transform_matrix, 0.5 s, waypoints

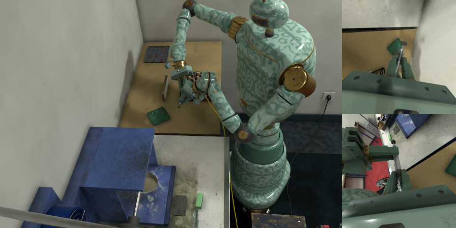R 415 -150 221, 19 78 -60, 66 -55 -51, 16. L 455 -93 221, 50 -42 -76, 57 -50 66, 15. Base. Camera 851 1018 1358, -20 -67 -72, -92 38 -10
right matrix: 0.724 0.662 0.195 0.415 0.297 -0.554 0.778 -0.150 0.623 -0.505 -0.598 0.221; gripper: 0.016
left matrix: 0.650 0.569 0.503 0.455 0.760 -0.497 -0.420 -0.093 0.011 0.655 -0.755 0.221; gripper: 0.015
base: 0.000 0.000 0.000

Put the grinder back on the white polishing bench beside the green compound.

right matrix: 0.638 0.717 0.279 0.414 0.380 -0.610 0.696 -0.150 0.669 -0.338 -0.662 0.220; gripper: 0.000
left matrix: 0.651 0.678 0.340 0.456 0.759 -0.588 -0.280 -0.094 0.010 0.440 -0.898 0.224; gripper: 0.000
